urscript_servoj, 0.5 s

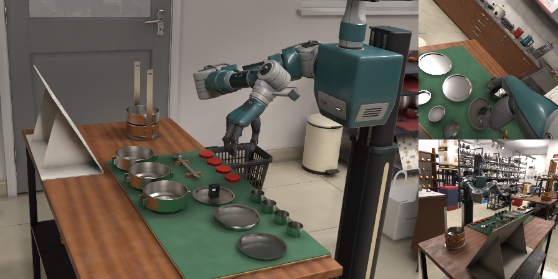R joints 71 26 -73 134 43 -104 79, 410 40 181, 3 0 -100, 97 23 3, 54, tips 15 13 125, 24 81 125, 6 82 125, -10 40 66, -21 39 60. Torso joints 655. Base. Camera 1129 1318 737, -41 -85 -34, -91 41 5
servoj([1.2434, 0.4606, -1.2774, 2.3366, 0.7515, -1.8192, 1.3784])
rq_move(112)
set_thumb([0.015, 0.013, 0.125])
set_index([0.024, 0.081, 0.125])
set_middle([0.006, 0.082, 0.125])
set_ring([-0.010, 0.040, 0.066])
set_little([-0.021, 0.039, 0.060])
set_torso([0.655])
set_base([0.000, 0.000, 0.0000])

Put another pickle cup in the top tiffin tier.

servoj([1.2740, 0.1124, -1.4702, 2.1367, 0.6717, -1.7764, 1.4874])
rq_move(111)
set_thumb([0.015, 0.012, 0.125])
set_base([0.000, 0.000, 0.0001])
